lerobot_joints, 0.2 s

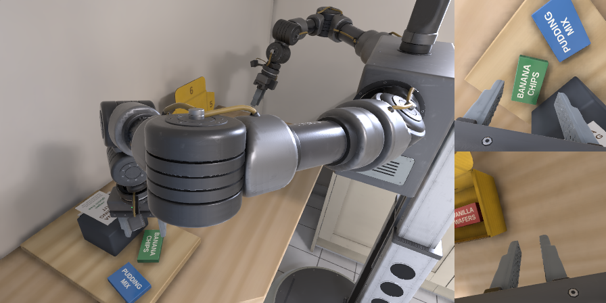R joints 102 45 -100 120 -67 -4 -12, 516 -218 1050, 26 25 -93, 0 -97 -26, 26. L joints 117 65 -127 103 -72 10 67, 464 488 1007, 4 -6 -100, 86 51 0, 68. Torso joints 794. Base. Camera 100 785 1517, 40 -73 -55, -87 -49 3
{"right_j1.pos": 102.3, "right_j2.pos": 44.6, "right_j3.pos": -99.9, "right_j4.pos": 120.1, "right_j5.pos": -66.7, "right_j6.pos": -4.1, "right_j7.pos": -12.4, "right_grip.pos": 24, "left_j1.pos": 117.2, "left_j2.pos": 65.5, "left_j3.pos": -127.2, "left_j4.pos": 103.2, "left_j5.pos": -71.6, "left_j6.pos": 9.5, "left_j7.pos": 66.6, "left_grip.pos": 61, "t1.pos": 793.9, "forward.pos": 0.0, "left.pos": 0.0, "turn_left.pos": 0.0}

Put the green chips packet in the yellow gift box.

{"right_j1.pos": 102.3, "right_j2.pos": 44.7, "right_j3.pos": -99.9, "right_j4.pos": 120.1, "right_j5.pos": -66.7, "right_j6.pos": -4.1, "right_j7.pos": -12.4, "right_grip.pos": 24, "left_j1.pos": 110.2, "left_j2.pos": 66.8, "left_j3.pos": -126.5, "left_j4.pos": 102.4, "left_j5.pos": -63.6, "left_j6.pos": 7.1, "left_j7.pos": 65.8, "left_grip.pos": 61, "t1.pos": 793.9, "forward.pos": 0.0, "left.pos": 0.0, "turn_left.pos": 0.0}
